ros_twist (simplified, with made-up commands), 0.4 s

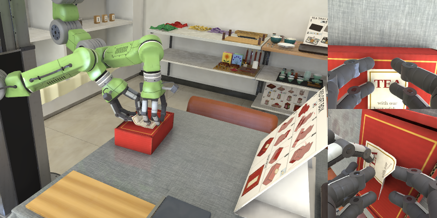R 471 100 99, 62 29 -73, -66 -31 -69, 19, tips 19 -16 147, 18 19 146, -18 16 146, -18 -16 147. L 543 117 86, 12 2 -99, 11 -99 0, 20, tips 18 18 147, 18 -18 146, -18 -18 147, -18 18 146. Base. Camera 961 -690 551, -39 82 -42, 89 46 6

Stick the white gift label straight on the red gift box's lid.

right_twist: {linear: {x: 0.001, y: 0.000, z: -0.001}, angular: {x: 0.00, y: 0.00, z: 0.00}}
right_gripper: {position: 0.020}
right_thumb: {thumb_x: 0.000, thumb_y: 0.000, thumb_z: 0.000}
right_index: {index_x: 0.000, index_y: 0.000, index_z: 0.000}
right_middle: {middle_x: 0.000, middle_y: 0.000, middle_z: 0.000}
right_ring: {ring_x: 0.000, ring_y: 0.000, ring_z: 0.000}
left_twist: {linear: {x: -0.001, y: 0.000, z: -0.019}, angular: {x: 0.00, y: 0.00, z: 0.00}}
left_gripper: {position: 0.020}
left_thumb: {thumb_x: 0.000, thumb_y: 0.000, thumb_z: 0.000}
left_index: {index_x: 0.000, index_y: 0.000, index_z: 0.000}
left_middle: {middle_x: 0.000, middle_y: -0.002, middle_z: -0.001}
left_ring: {ring_x: 0.000, ring_y: 0.002, ring_z: 0.001}
cmd_vel: {linear: {x: 0.000, y: 0.000}, angular: {z: 0.000}}
